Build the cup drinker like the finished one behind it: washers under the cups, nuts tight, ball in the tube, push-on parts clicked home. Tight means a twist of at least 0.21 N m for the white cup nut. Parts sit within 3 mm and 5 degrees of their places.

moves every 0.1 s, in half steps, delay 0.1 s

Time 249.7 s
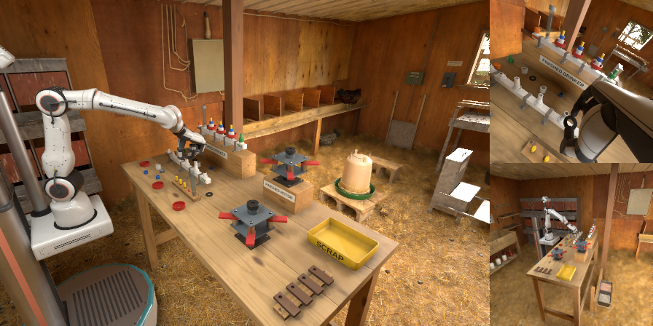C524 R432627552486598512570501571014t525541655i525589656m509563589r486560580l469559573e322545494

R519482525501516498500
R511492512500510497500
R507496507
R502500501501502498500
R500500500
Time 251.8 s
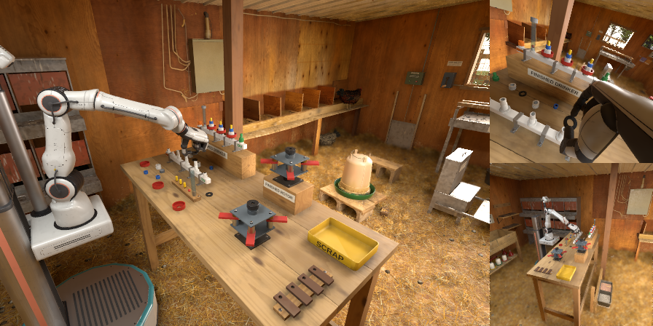C524 R435625559487595528577491563014t525541655i525589656m509563589r486560580l469559573e323545495

R497548500513500502500
R498546499
R497532500
R498520499
R498514499
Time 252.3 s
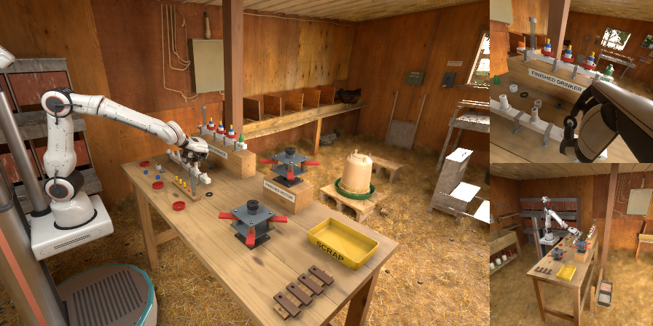C524 R435636560486592536577487563014t525541655i525589656m509563589r486560580l469559573e326546495

R502506501
R504502505
R502504504497500505500
R499504502492500511500
R500502500489500512500
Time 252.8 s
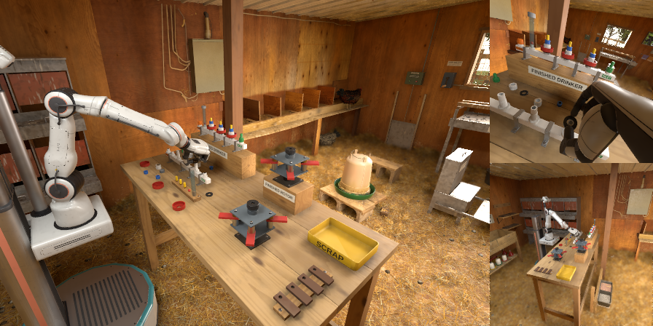C524 R436638560484592534577491563014t525541655i525589656m509563589r486560580l469559573e328547495

R501502498490500510500
R498500499495500507500
R498498499
hold
hold
R498518499
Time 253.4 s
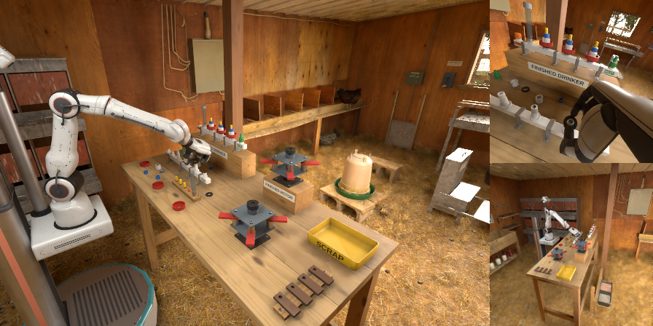C524 R435638560477593529578499563014t525541655i525589656m509563589r486560580l469559573e332547496

R498536499
R500542500
R498534499
R498526499
R498516499
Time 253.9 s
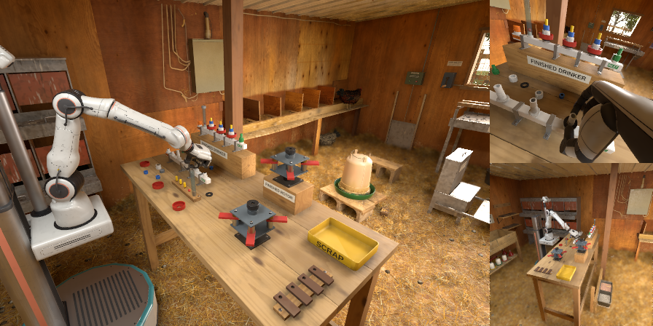C524 R436647560477593529578499563014t525541654i525589657m509563589r486560580l469559573e335548497

R498506499
R498500499
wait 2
Rt500503499i500498499
Rt501500500i500499500
R498498499t500499500i500501500
